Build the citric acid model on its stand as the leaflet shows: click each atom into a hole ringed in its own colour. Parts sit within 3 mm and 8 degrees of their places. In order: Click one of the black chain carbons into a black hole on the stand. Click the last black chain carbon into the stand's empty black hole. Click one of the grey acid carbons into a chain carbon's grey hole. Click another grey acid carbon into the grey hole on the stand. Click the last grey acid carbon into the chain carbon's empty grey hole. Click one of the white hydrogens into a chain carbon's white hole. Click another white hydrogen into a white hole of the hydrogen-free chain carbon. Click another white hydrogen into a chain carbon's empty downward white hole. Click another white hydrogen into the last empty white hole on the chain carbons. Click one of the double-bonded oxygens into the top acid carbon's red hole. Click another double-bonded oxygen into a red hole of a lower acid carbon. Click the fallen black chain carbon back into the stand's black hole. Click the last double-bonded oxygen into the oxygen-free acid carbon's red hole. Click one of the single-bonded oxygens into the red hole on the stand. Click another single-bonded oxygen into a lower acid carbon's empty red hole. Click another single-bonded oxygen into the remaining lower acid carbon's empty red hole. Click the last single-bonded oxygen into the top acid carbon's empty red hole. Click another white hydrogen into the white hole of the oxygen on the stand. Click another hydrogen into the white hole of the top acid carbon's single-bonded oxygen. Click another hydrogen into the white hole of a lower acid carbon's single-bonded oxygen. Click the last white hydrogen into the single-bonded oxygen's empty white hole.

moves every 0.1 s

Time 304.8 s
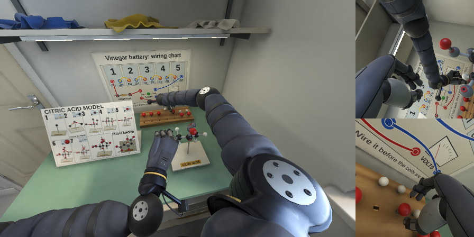C538 R491625437525594522514474596042t514518624i524575625m506575625r490540566l479539559e531556350 L489581322473538588445569453004t515463624i523444626m506444625r490460566l478461560e409587253 E458538

R502515502
R502512501
R501507501
hold
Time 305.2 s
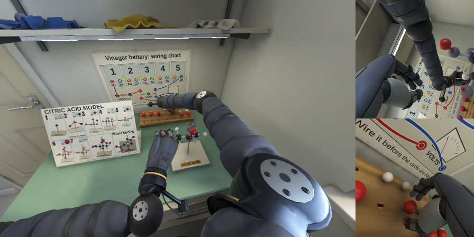C538 R491630438526594521515474595042t514518624i524575625m506575625r490540566l479539559e529560350 L489581322473538588445569453004t515463624i523444626m506444625r490460566l478461560e409587253 E458538

R500500500
Rt501505500i500496500m500496500
Rt501506500m500495500
Ri500495500m500495500
Rt500504500i500496500m500495500
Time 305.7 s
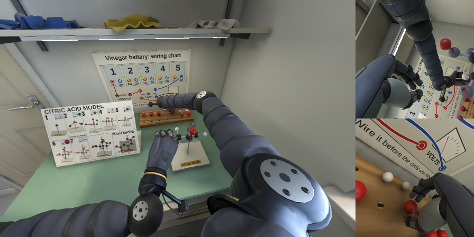C538 R491630437526594521515474595032t515523624i524571625m506570625r490540566l479539559e529560350 L489581322473538588445569453004t515463624i523444626m506444625r490460566l478461560e409587253 E458538

Rt500504500i500496500m500495500
Rt500504500i500496500m500495500
Rt500504500i500496500m500495500
Rt500504500i500495500m500495500
